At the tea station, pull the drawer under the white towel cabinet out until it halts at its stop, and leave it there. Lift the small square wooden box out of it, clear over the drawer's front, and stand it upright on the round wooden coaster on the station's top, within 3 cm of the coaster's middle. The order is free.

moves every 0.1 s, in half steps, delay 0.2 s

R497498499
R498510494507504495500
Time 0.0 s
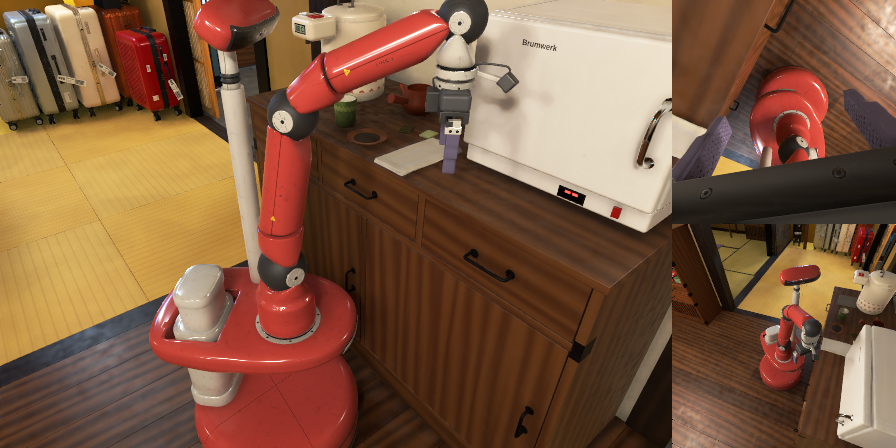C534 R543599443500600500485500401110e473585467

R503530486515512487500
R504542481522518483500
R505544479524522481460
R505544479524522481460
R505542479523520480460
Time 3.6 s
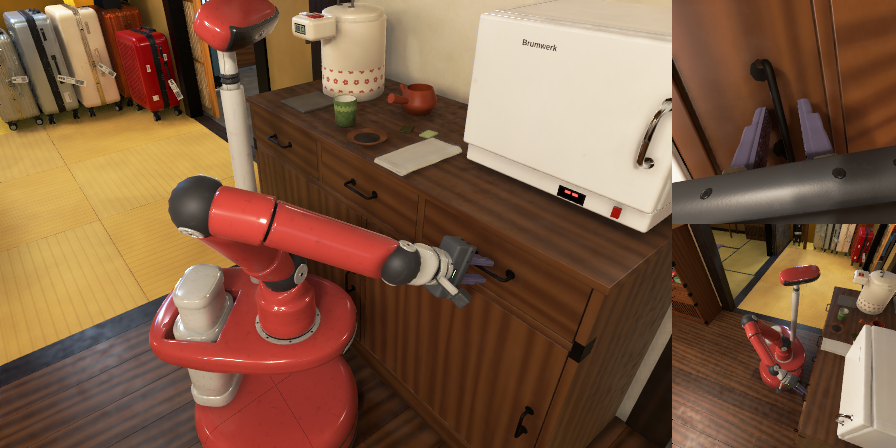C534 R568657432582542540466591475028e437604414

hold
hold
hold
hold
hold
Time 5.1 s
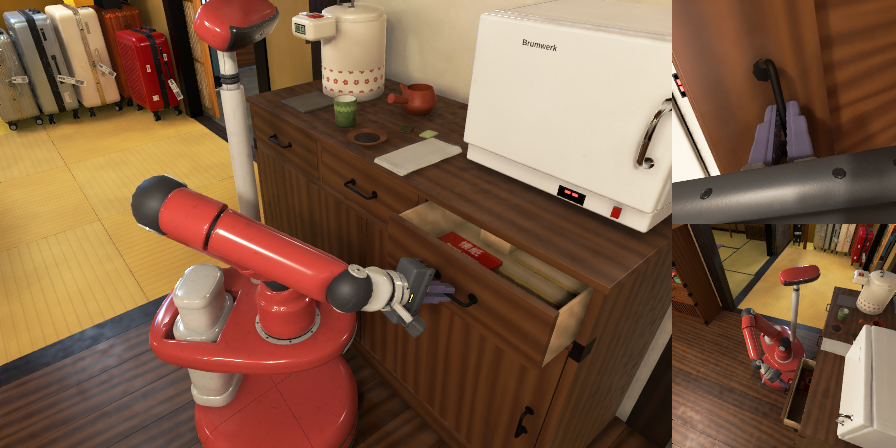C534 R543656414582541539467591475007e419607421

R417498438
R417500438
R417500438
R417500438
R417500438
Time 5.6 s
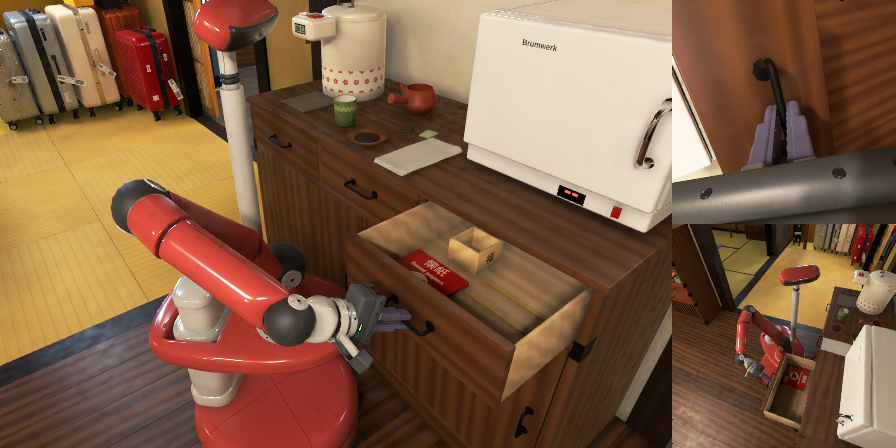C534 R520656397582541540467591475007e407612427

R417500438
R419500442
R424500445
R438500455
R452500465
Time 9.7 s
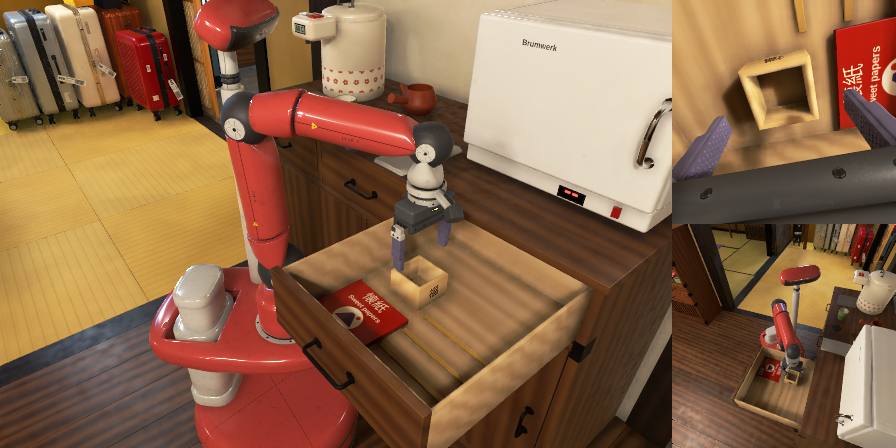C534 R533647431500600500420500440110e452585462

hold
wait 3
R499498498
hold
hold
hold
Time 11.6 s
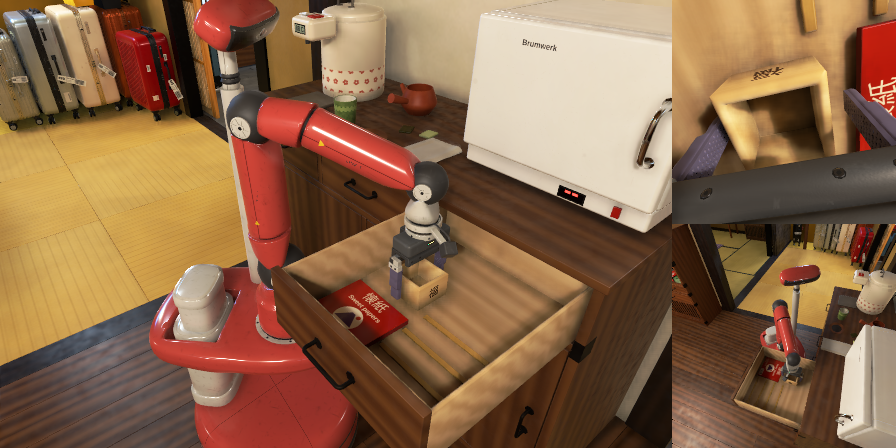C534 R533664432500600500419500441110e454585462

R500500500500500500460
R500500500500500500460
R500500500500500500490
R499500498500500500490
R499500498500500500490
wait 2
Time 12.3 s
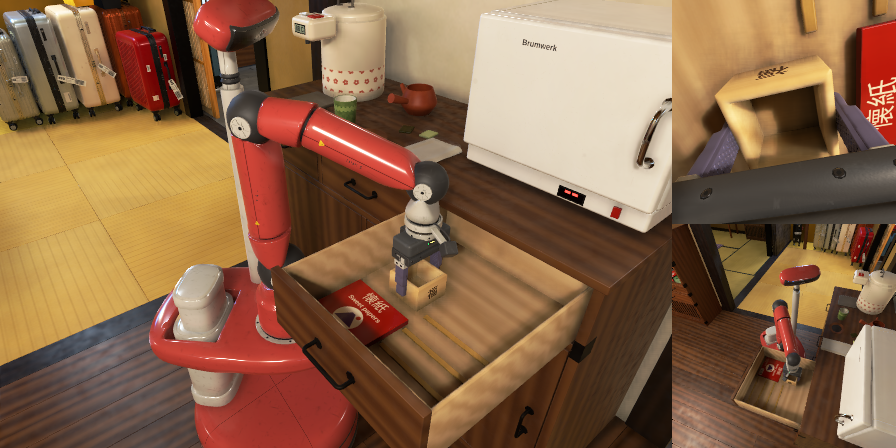C534 R533664431500600500419500441081e454585462

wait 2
R497472499
R497442499
R499416498
R498402497e488500493
R499394498e494500492
R498394501
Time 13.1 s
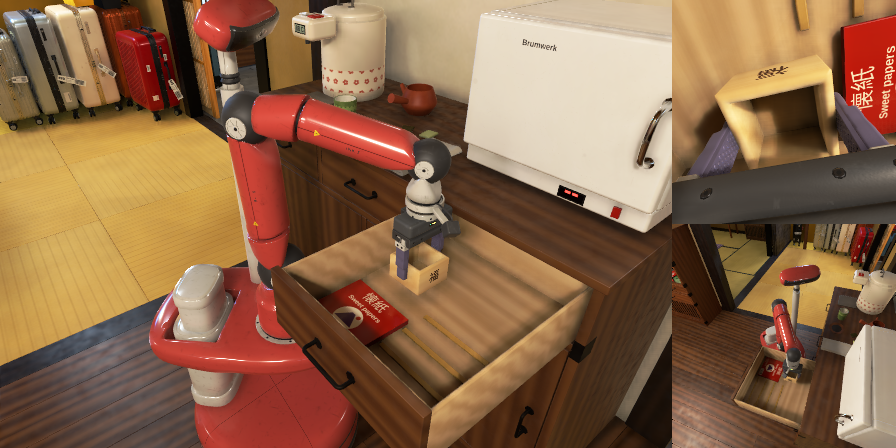C534 R533651431500600500419500441081e452585462

R497394507
R495396518
R492408542
R489426566
R485450585
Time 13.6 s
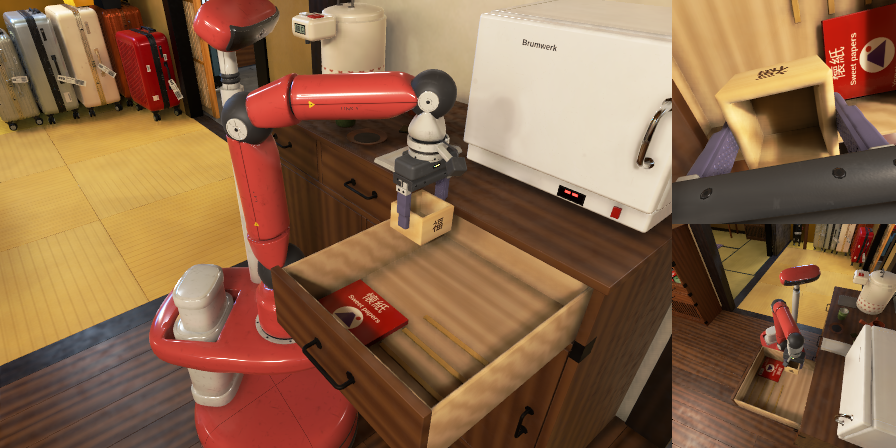C534 R532623434501600500419500441081e452585461

R482472597
R481488603
R481496603
R482500605
R482500605
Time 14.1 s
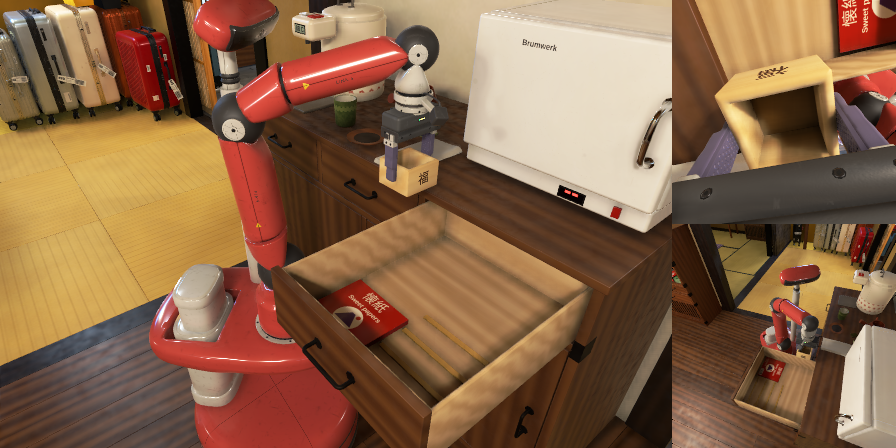C534 R528613459500600499419500441081e447585462

R482498605
R480498606
R482500605
R483500603
R482498605
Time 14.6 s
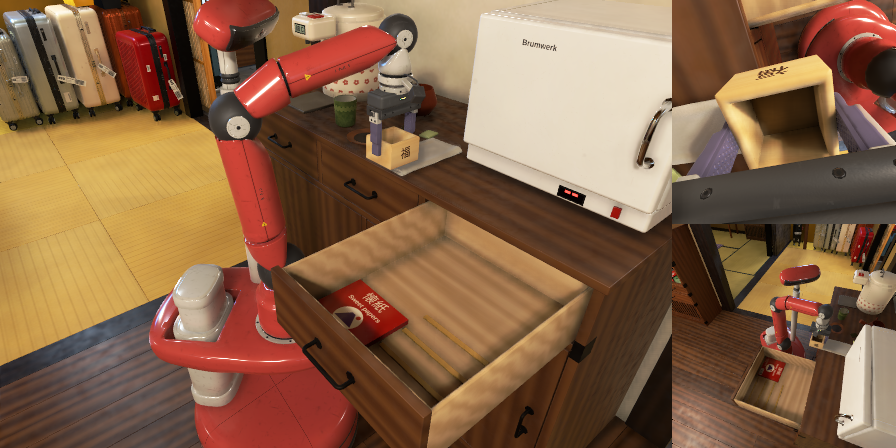C534 R523613488500600499419500441081e446586463

R482498605
R481498603
R482500605
R482500605
R482500602
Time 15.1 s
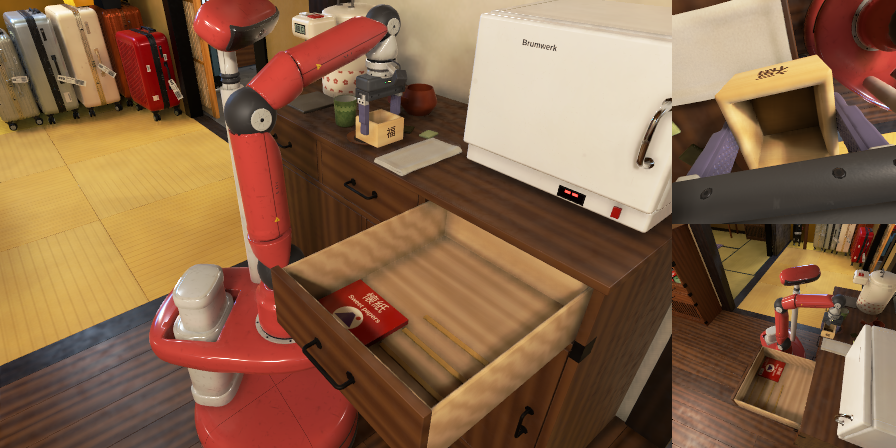C534 R519613516500600500419500441081e452585467

R483508599
R483520589
R489532561
R493538529
R497526507
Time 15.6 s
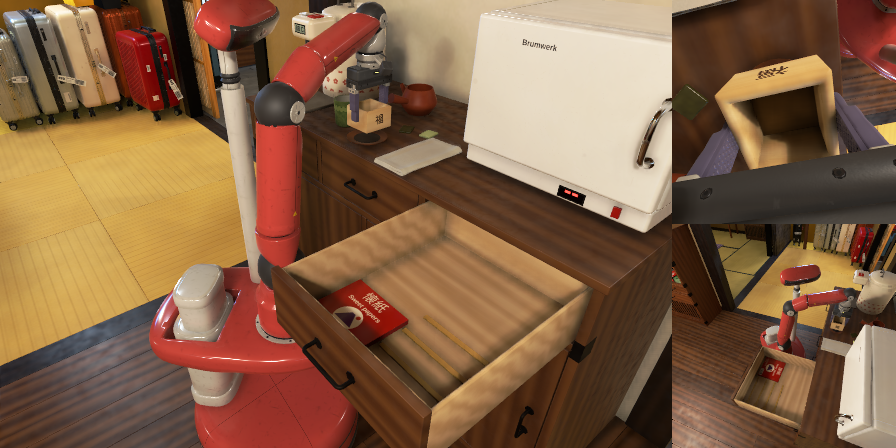C534 R514616542500600499419500441081e465585474

hold
hold
hold
R499500498
R499504498
R499508498
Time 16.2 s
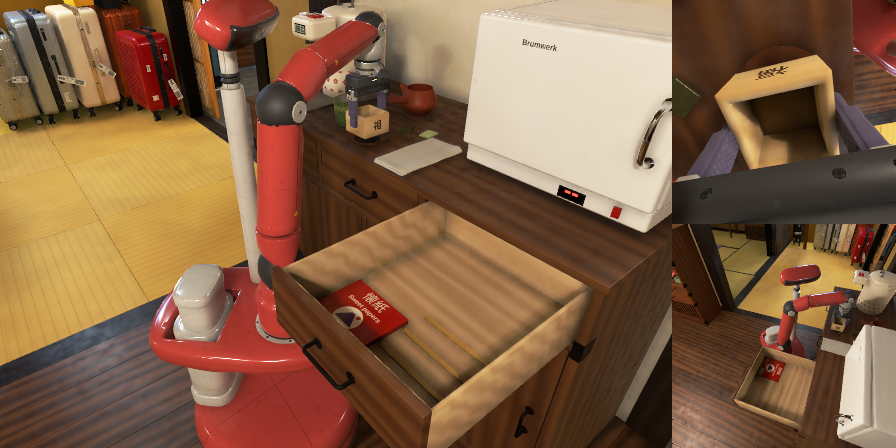C534 R514621545500600500419500441081e466585475

R501510497
R501510497
R499510498
R499510498
R499510498
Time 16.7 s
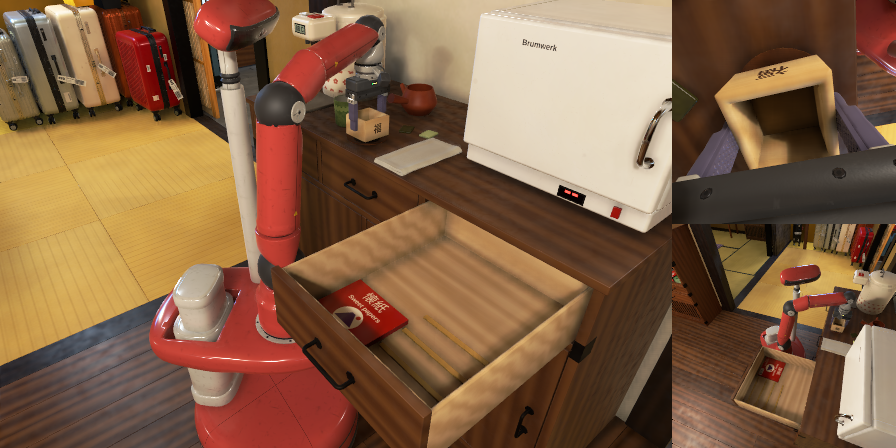C534 R514623545500600500419500441081e465585475

R499510498
R499498498
hold
hold
hold
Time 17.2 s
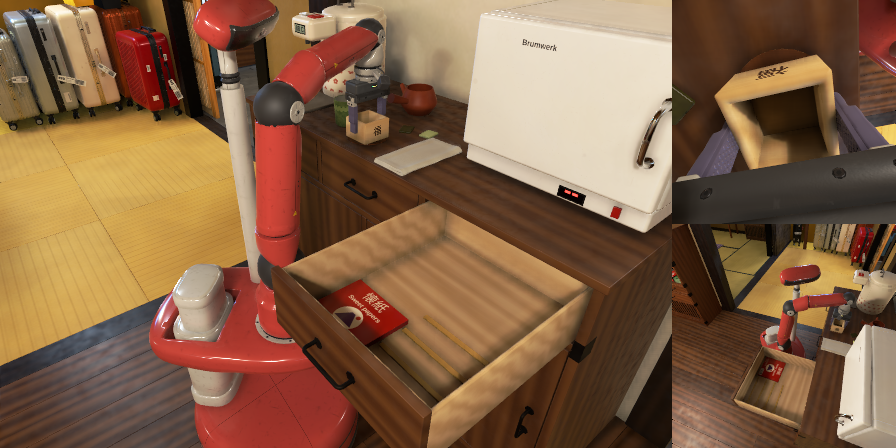C534 R514625545500600500419500441081e465585475

hold
hold
R500500500500500500529
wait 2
R499498498
R499494498
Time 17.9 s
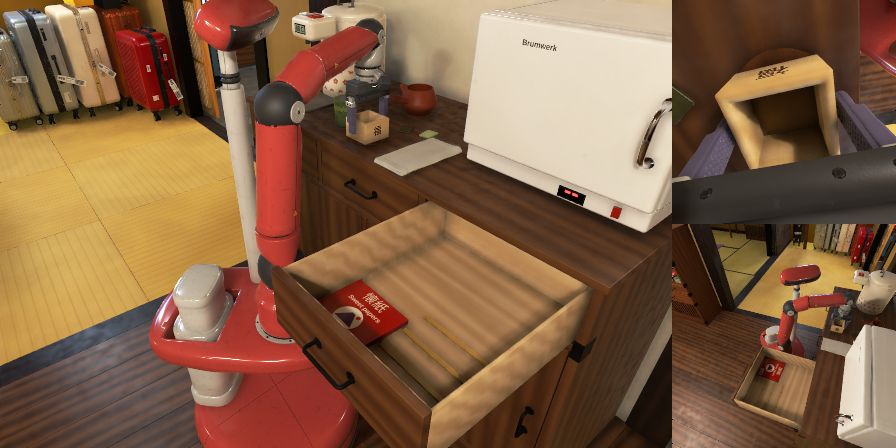C534 R514625545500600500419500441100e465585475

R499474498
R498450497
R492426491
R479416483
R455434466
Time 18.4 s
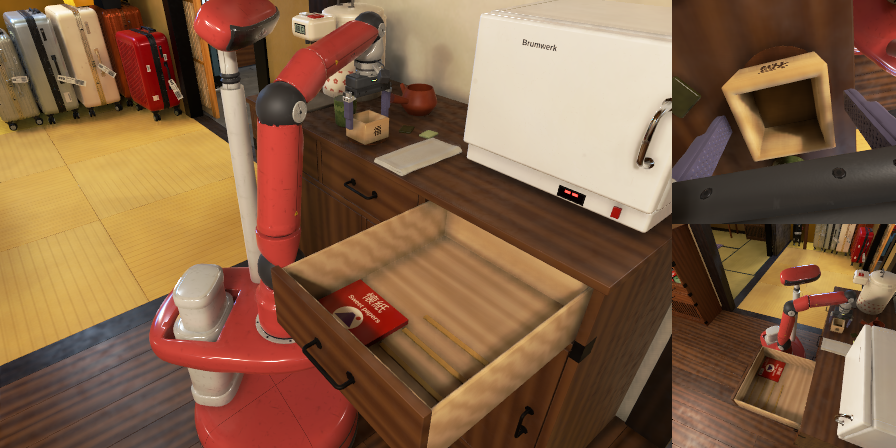C534 R514619545500600500419500441110e466585475

R435464450
R433482449
R447492458
R470498477
R489500491
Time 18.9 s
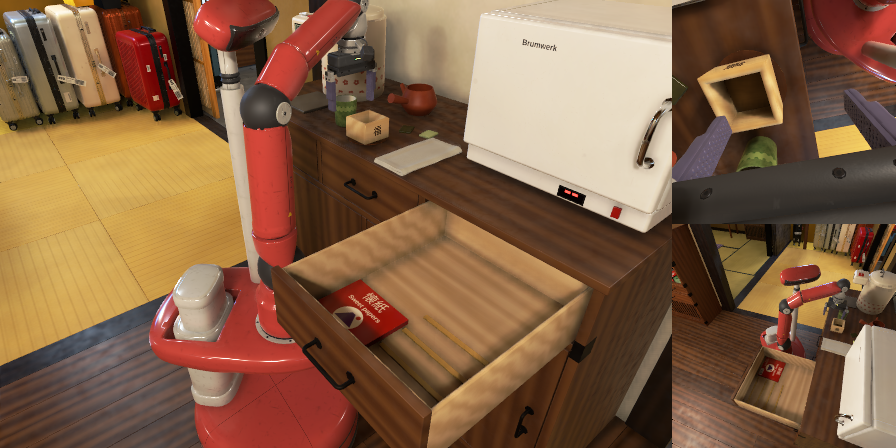C534 R502606536501600500419501441110e457585470

hold
hold
R501498497
hold
hold
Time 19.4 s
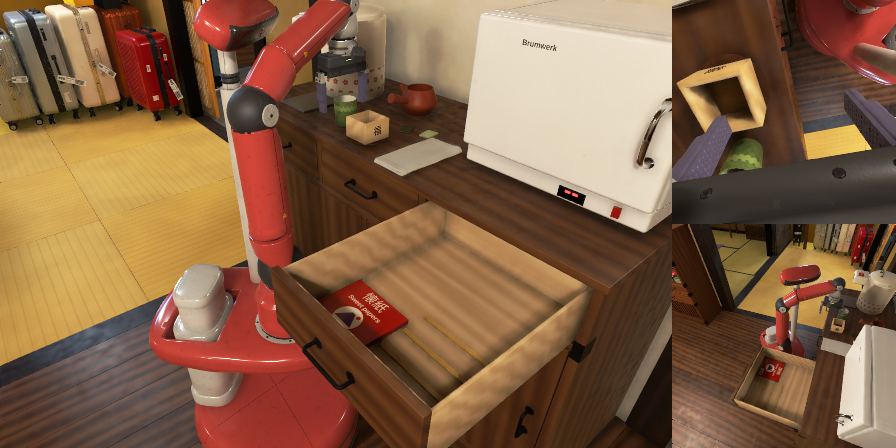C534 R498605533500600500419500441110e453585468

hold
hold
hold
hold
hold
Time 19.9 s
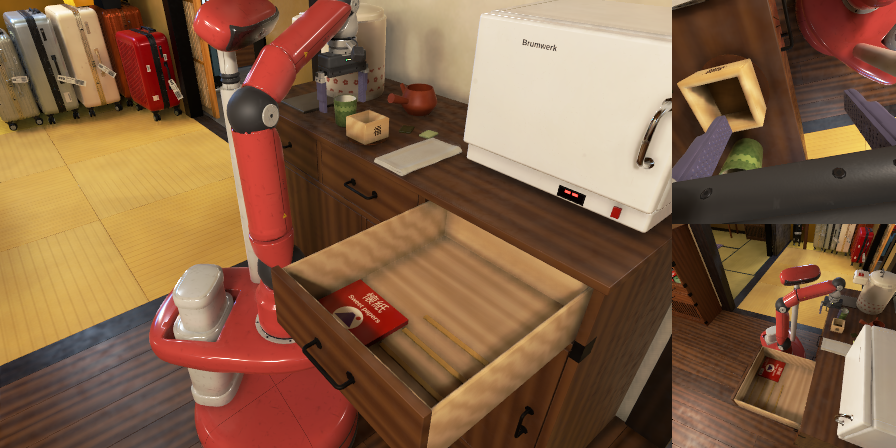C534 R498605533500600500419500441110e453585468

hold
hold
hold
hold
hold
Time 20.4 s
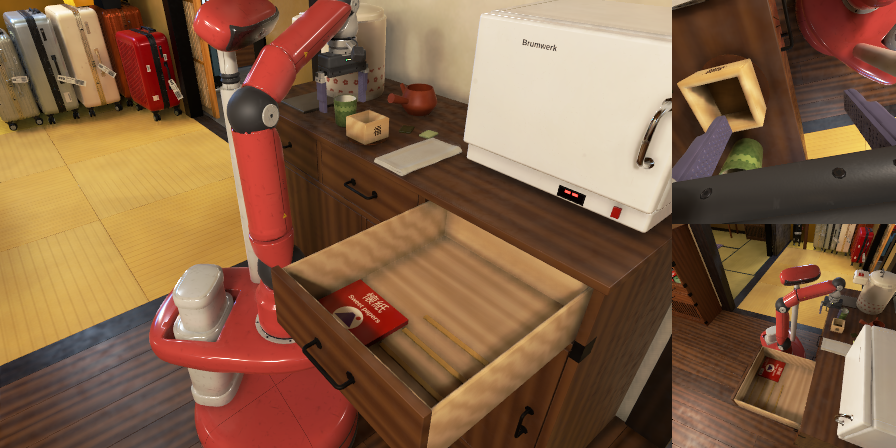C534 R498605533500600500419500441110e453585468

done
